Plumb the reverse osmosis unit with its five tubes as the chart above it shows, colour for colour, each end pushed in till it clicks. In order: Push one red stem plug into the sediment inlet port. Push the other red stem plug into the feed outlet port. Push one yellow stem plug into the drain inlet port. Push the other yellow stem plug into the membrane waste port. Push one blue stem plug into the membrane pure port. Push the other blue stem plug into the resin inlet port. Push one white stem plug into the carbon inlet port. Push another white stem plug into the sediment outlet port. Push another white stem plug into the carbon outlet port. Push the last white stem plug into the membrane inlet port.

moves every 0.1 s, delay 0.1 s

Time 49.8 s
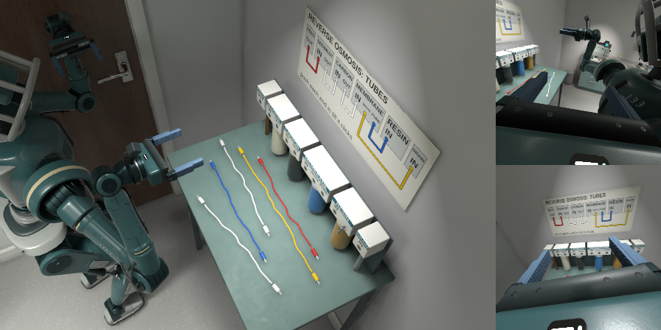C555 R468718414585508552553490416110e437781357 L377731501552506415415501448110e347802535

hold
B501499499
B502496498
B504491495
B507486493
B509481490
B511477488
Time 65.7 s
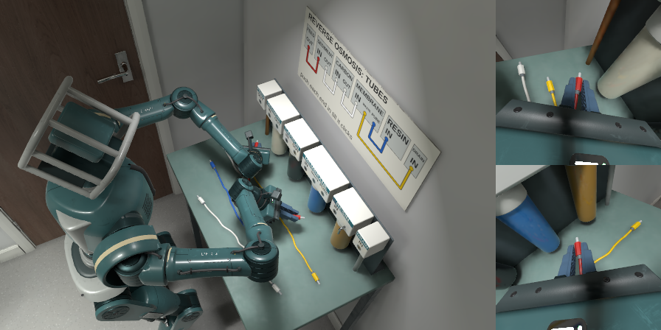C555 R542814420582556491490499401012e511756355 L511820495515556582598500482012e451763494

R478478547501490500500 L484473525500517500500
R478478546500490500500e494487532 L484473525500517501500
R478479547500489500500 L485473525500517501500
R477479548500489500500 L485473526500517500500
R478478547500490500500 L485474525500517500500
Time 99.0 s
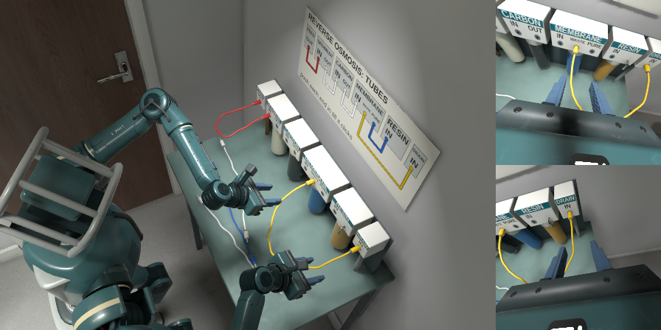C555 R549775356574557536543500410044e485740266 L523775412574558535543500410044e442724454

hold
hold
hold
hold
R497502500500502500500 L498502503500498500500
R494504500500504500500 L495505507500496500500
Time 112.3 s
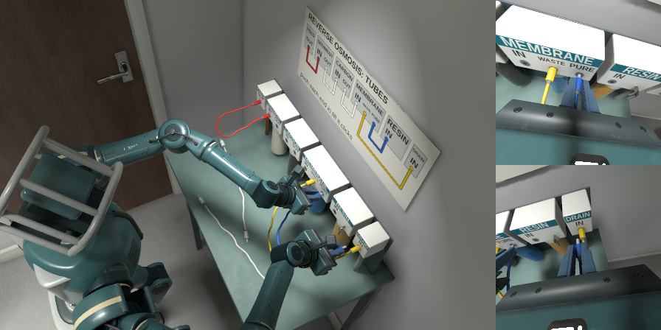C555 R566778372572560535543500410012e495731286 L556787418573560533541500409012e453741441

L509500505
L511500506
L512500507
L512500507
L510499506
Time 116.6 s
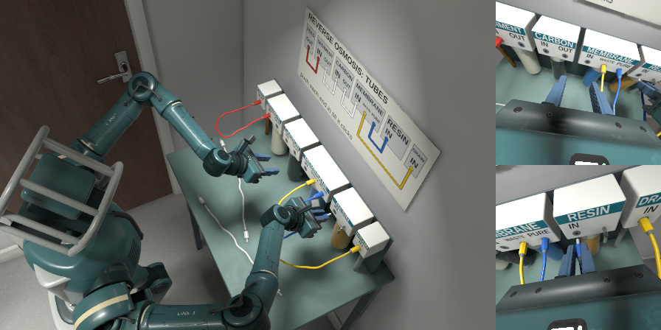C555 R561786402571560537546500411012e503732312 L523774438574557536544500410045e431725471

R505499503
R505500503
R506499503
R507500503
R507500503
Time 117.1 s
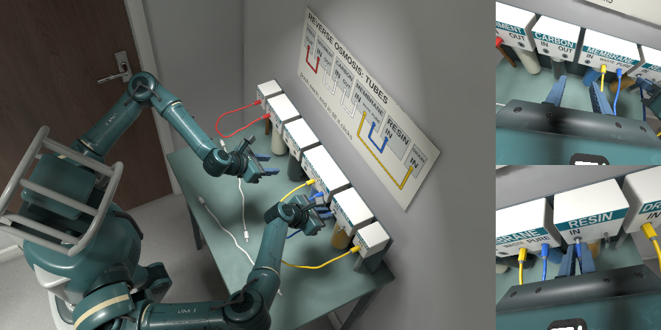C555 R564786404572560536545500411012e503732315 L523774438574557536544500410045e431725471

R507500504
R509500505
R510500505e500499508
R511500505
R513500506 L502501501
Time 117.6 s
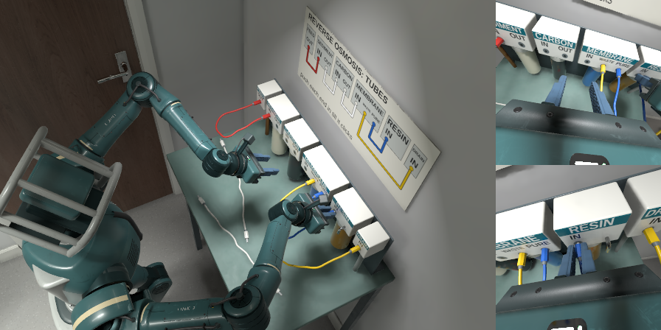C555 R566786405571561535545500410012e503732317 L522774437574557536544500410045e431725471

R513500506
hold
hold
R506500503
R502500501
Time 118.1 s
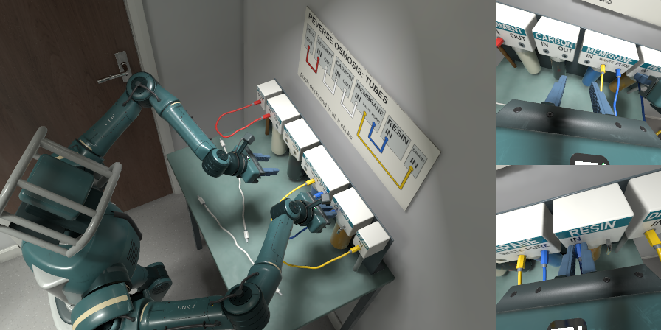C555 R567786405571561535544500410012e503732318 L522773437574557536544500410045e431725471

R500500500
R499500500
hold
hold
R499500500500500500515
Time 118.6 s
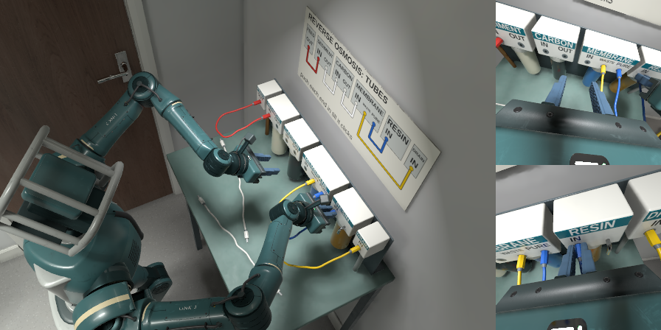C555 R567786405572560536545500410012e503733317 L523774438574557536544500410045e431725471

hold
hold
hold
R499498499
R498495499
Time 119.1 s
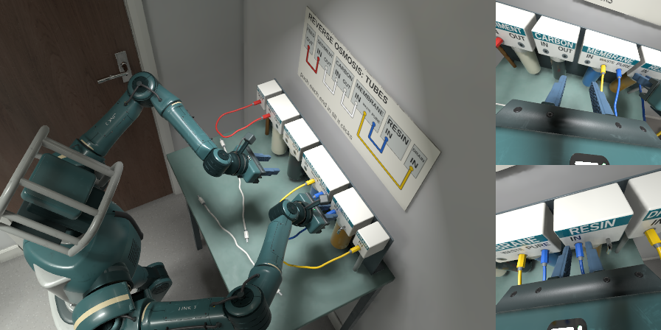C555 R566786405572560536545500410027e503733317 L523774437574557536544500410045e431725471

R494491497 L499500501
R488487494 L499500502
R480484491500500499507 L497501506
R472484486e493486481 L495502511
R466486483501500499511e492486478 L492503516500501500500
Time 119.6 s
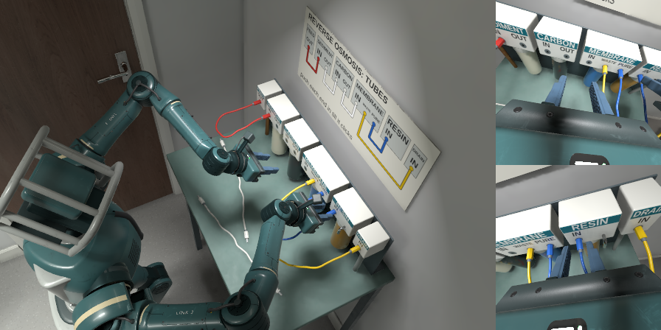C555 R560780402572559536544500410034e502729313 L522774439574557536544500410045e430725472

R464491482501501498500e493490478 L491502519
R469494485500501498503e495495483 L492502517
R478496489e496496488 L494502513
R487499494e497497494 L497501507
Re499498498
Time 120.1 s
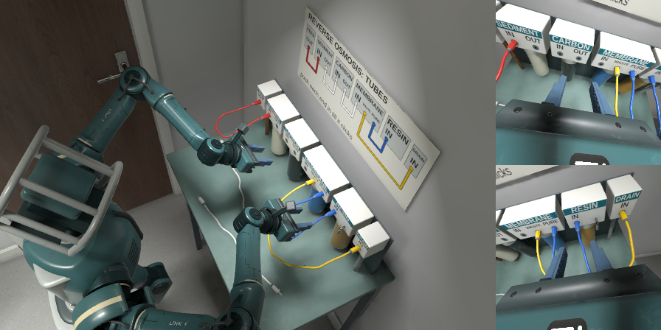C555 R544775394574557536544500410045e498724302 L518775448574557535543500410045e423726478

L500501500
hold
hold
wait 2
R500500500501500500500 B500504500
B500511500
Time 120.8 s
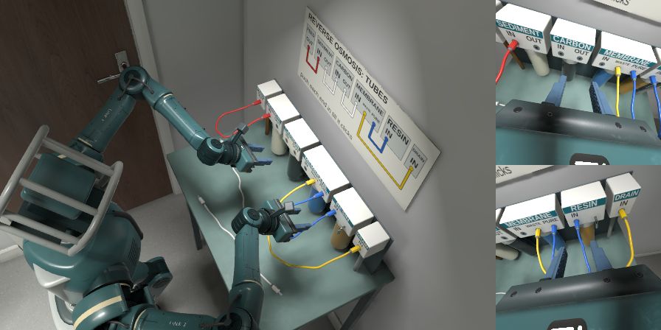C555 R544776394574557536544499410045e498724302 L518775448574557535543500410045e423726478

B500518501
L499500502500500500500 B500524501
B500529501
B500533501
B500534501
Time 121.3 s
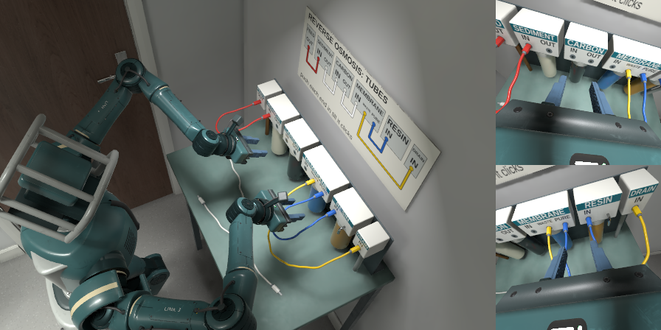C555 R539776403574557536544500410045e494724311 L513775457574557536543500410045e418726488

B500533501
B500530501
B500525501
B500520501
B500513500
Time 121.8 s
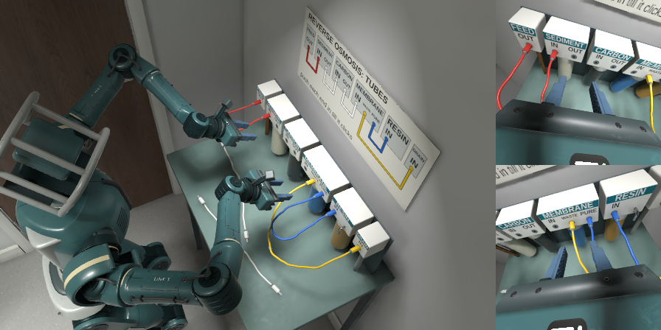C555 R532775418574557536544500410045e487724327 L506775472574557536544500410045e411726503

B500506500
hold
hold
hold
hold
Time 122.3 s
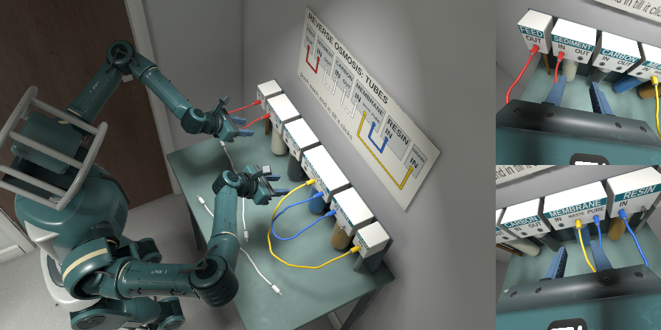C555 R530776422574557537544500410045e485724330 L504775476574557536544500410045e409726506

R499501500500502500500 L497502499500499500500
R497503499500504500500 L493505498
R494506498500508500500 L488510496500497500500
R491508497500512500503 L482514495500495500500
R489511496500515500500 L476518491500494500500
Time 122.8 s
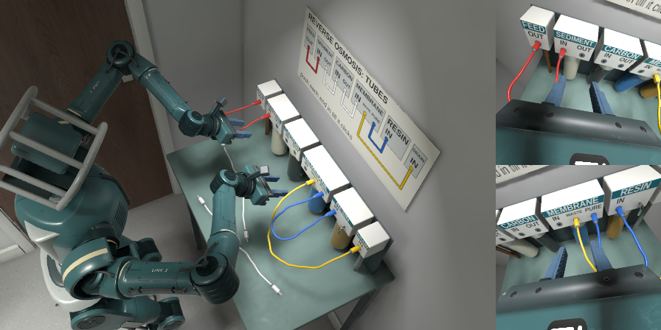C555 R529777422576557532538500408045e486724332 L501778475573557538546500411045e409727506

R487513495500517500500 L473521491500494500500
R486514496499519501500e501498532 L471522491500493500500e506504497
R486514496499519501500 L472521492500493500500e508503495
R487515495500519500500 L476520495500494500500
R489516495500520500503 L481519499500495500500
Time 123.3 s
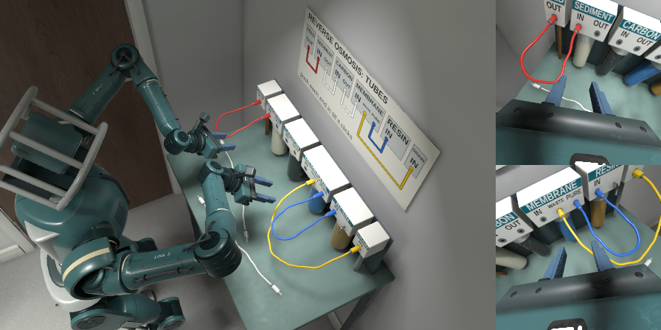C555 R522783420582557506508500400048e487724347 L487788471568557546556500417045e412729505

R490517496500520501500 L486516505500495500500
R491518497500519500500 L491513509500496500500
R491518497500519500500 L494511512500496501500
R492519497500519501500 L496510514500496501500
R492519497500519501500 L497510514500497500500
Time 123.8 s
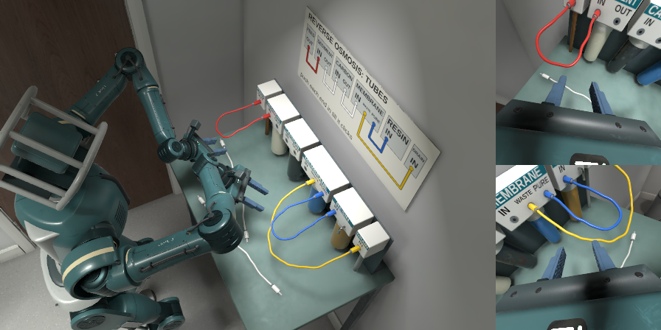C555 R516793418579557477472500404051e487730363 L480796473564557551563500422045e413733506

R492519497499519500503e495512526 L497510514500497500500
R492519497500519500500e493508526 L496510514500497500500e496503504
R492518497500519500504e492507524 L496510514500497500500
R492519497500519500500e493511522 L497510514500497500500
R492519497500519501500 L497510514500497500500
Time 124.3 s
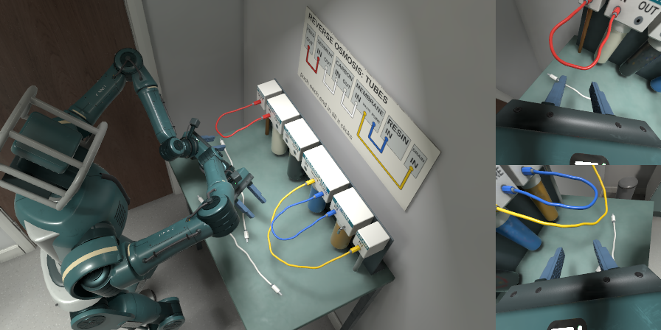C555 R512803416565558451439500420055e485737377 L478802481561557555567500426045e410736509

R492519497500519501500 L497510514500497500500
R491519497500519500500e493514517 L496510514500497500500
R491518497500519500500e492512517 L496510514501497500500
R492518498501519500504 L496510514501497500500
R492519498501519500500 L497510514500496500500
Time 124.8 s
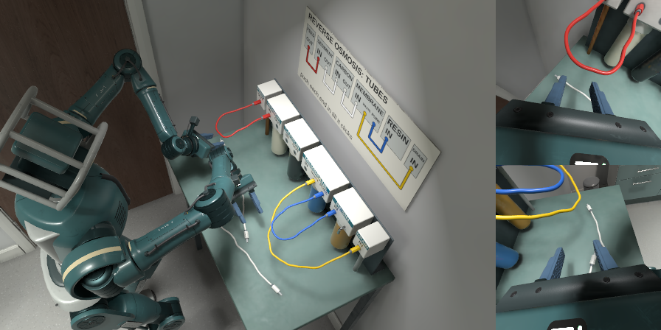C555 R507813414543558431415500447055e482745386 L476807489558557559571500430045e408740512

R492519498500519500500 L497510513500497500500
R492517498500517500500 L496509513500497500500
R493515498500515500500 L497508511500497500500
R494512498500512500500 L498507509
R496510498500509500500 L498505507500499500500
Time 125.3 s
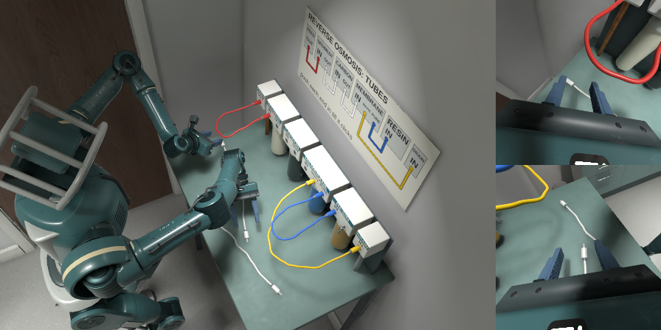C555 R503822413518558421403500477059e479757391 L475812496554557562575500434045e406743514

R498505499500505500500 Le500498499
R499501500
hold
hold
R501503500501500500466
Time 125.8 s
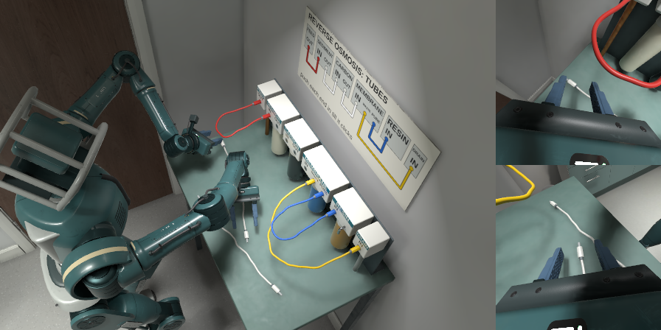C555 R502825413511558420401500486059e479760391 L474813497554557563576500435045e405743514

R501508499
R501513497500501501500
R501517497500501501500
R501517497
R501514496
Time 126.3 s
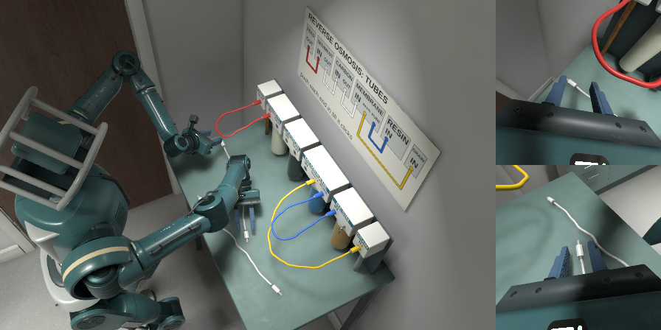C555 R502829412510559420401500487035e478764391 L474813497554557563576500435045e405743514

R500509497
R501505498
hold
R500501500
R500500500500500500475
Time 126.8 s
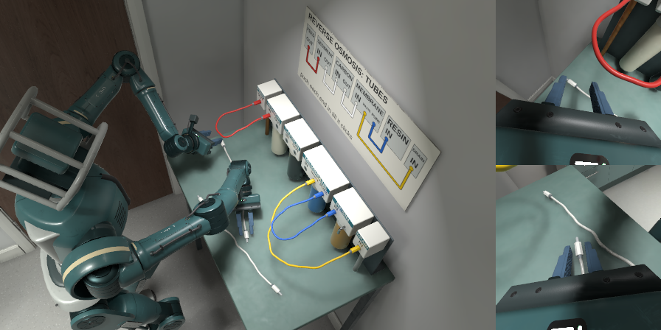C555 R503834411510559420401500487025e478766391 L474813497554557563576500435045e405743514

hold
R500500500
hold
hold
R500497499
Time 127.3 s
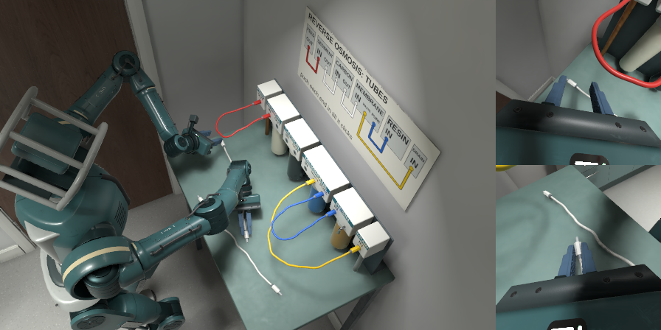C555 R503834411510559420401500487012e478766391 L474813497554557563576500435045e405743514

R499494499500498500500
R499492497500494500500
R499491494500491500500
R498492491500487500500
R497494490500483500500 L500501500500499500500
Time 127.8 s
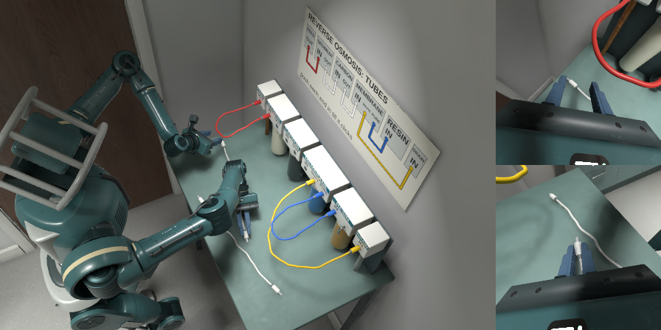C555 R502831409518559421403500477012e481762388 L474813497554557563576500435045e405743514

R497495490500481500500 L500501499500498500500
R497496490500481500500 L501502498500496500503
R496496489500481500500 L503504496500492500500
R496496489500482500500 L505507494500488500503
R497495489500481500500 L505509492500485500500
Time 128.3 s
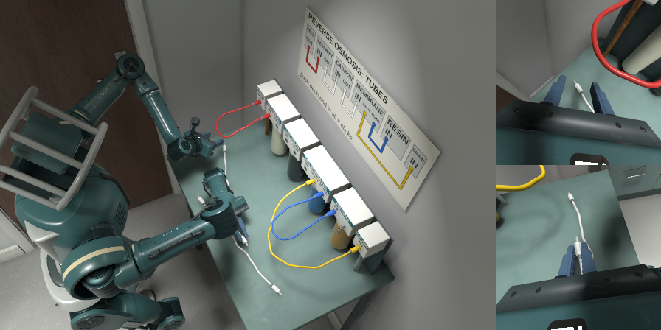C555 R500828403545559433417500445012e485752381 L475815496548557567582500442050e409744512

R497495489500481500500 L505510491500483500503
R497496490500482500500 L505511490500481500500
R497497490500483500500 L506511489500481500503
R497497492500485500500 L506511489499481500500
R498497494500489500500 L506511490499481500500
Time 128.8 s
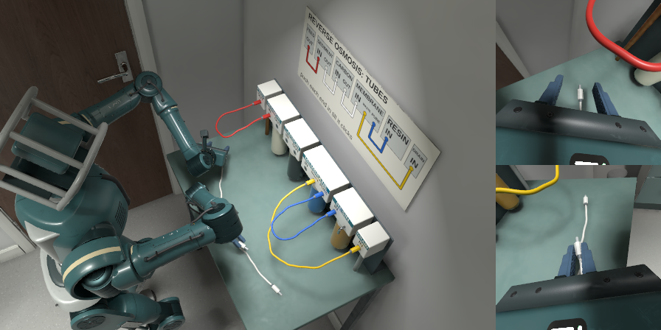C555 R499826398565559452440500420012e487744374 L478821491523557579596500472057e423753502

R499498497500494500500 L505510491500483500500
L505509492500485500503
L503507494500489500500
L502505495500493500500
L501502497500497499500
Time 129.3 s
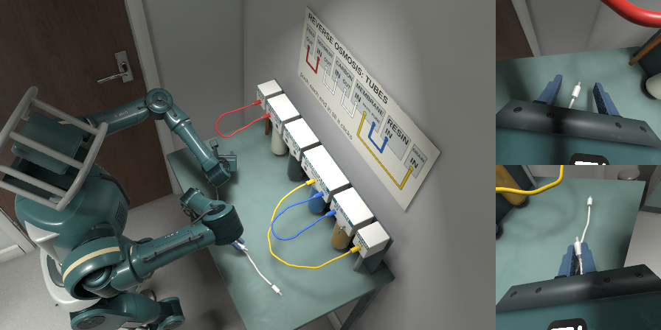C555 R498826397568559457447500415012e488742372 L480825487500557582600501500060e431761491

Le502497497
L500500501500500500500
hold
hold
hold
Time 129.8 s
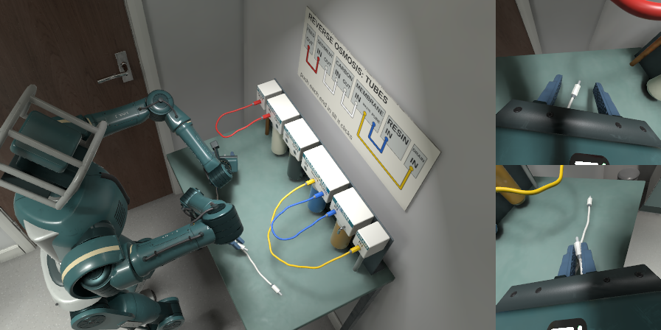C555 R498826397568559457447500415012e488741373 L480826486499557582600500501060e432761489

L500502500500503500465
L500505499500506500500
L501510500500510500500
L501514500500514500500
L500515501500513500500
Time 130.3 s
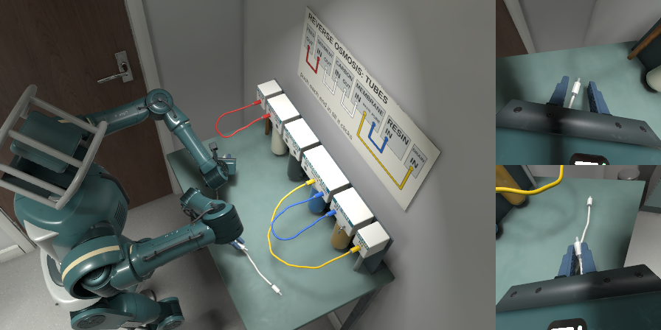C555 R498826397568559457447500415012e488741373 L481829486508557581600500490032e431761490

L501515502500509500500
L501512503
L501509503500501500500
hold
L500502501
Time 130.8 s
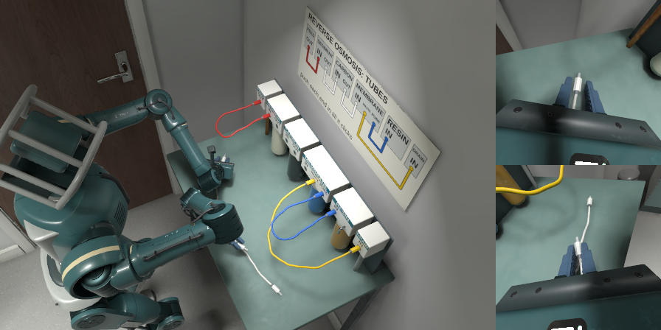C555 R498826397568559457447500415012e488741373 L481835487517557580598500479025e430764492

L500500500500500500475
hold
L500500500
hold
L500500500
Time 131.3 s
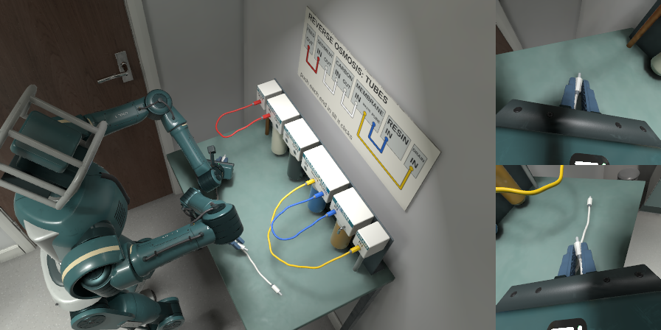C555 R498826397568559457447500415012e488741373 L481835487517557580598500479012e430764492

R501498501500499500500 L499498500
R502494503500498500500 L499495499500501500500
R506488507500495500500 L497491497500502500500
R510482512500491500500 L494488494500504500500
R515477518500487500500 L491486492500506500500
R519473524500484500500e498481487 L490486490500508500500
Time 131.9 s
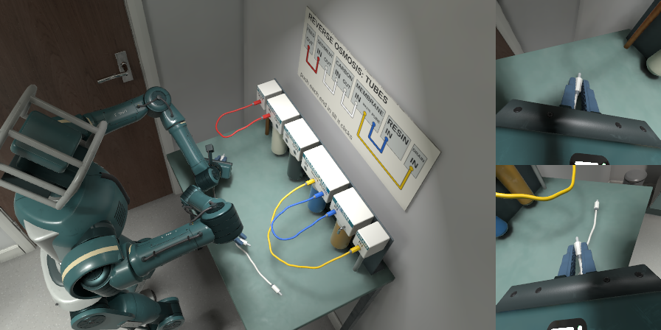C555 R501821400571559462453500412012e487737371 L480832486520558579597500476012e429761494

R521471526500482500500e500486482 L497482491500510500500
R522471526500482500500 L505478492500512500500
R522471526500482500500 L516471495500514500500e495473505
R520472526500482500500 L524466497500516500500
R520473526501482500500 L530462498500518501500
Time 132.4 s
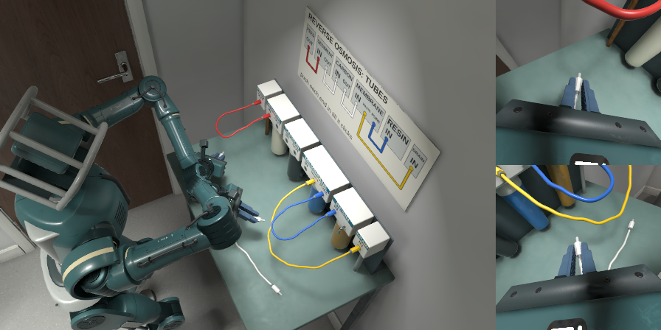C555 R512806413579560486483500401012e487728363 L480821482536557574590500456012e426752498

R520473526501482500500 L533461498500519500500
R520473525500482500500e497487485 L534461498500519500500
R521472525500482499500e496488486 L534460499500520500500
R520473526500482500500e497491486 L533460499500520500500
R520473526501483500500e498494487 L533461499500519499500
